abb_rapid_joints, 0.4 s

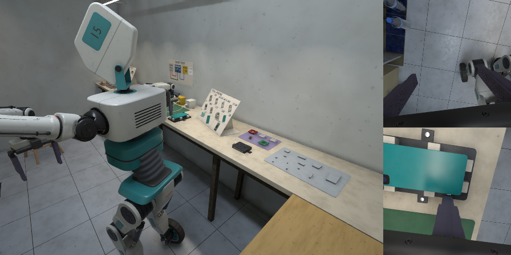R joints 86 29 97 58 90 83 111, 343 -710 837, 0 -1 -100, 32 95 -1, 0. L joints -6 112 4 139 103 -72 48, 287 326 914, 0 0 -100, 0 -100 0, 128. Torso joints 321. Base. Camera -616 572 1446, 45 -79 -42, -86 -51 2
T_ROB_R: MoveAbsJ [86.5,29.2,96.9,58.5,90.1,83.4,110.9], vmax, fine, tool0;
T_ROB_R: g_MoveTo 0.0;
T_ROB_L: MoveAbsJ [-5.7,112.0,3.7,138.6,103.1,-72.1,48.4], vmax, fine, tool0;
T_ROB_L: g_MoveTo 128.0;
Set_torso [320.8];
Set_base [0.0,0.0,0.0];

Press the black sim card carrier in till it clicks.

T_ROB_R: MoveAbsJ [86.7,28.3,97.0,61.5,90.3,83.3,108.7], vmax, fine, tool0;
T_ROB_R: g_MoveTo 0.4;
T_ROB_L: MoveAbsJ [-5.4,111.9,3.5,138.7,103.1,-72.2,48.4], vmax, fine, tool0;
Set_base [0.0,0.1,0.0];
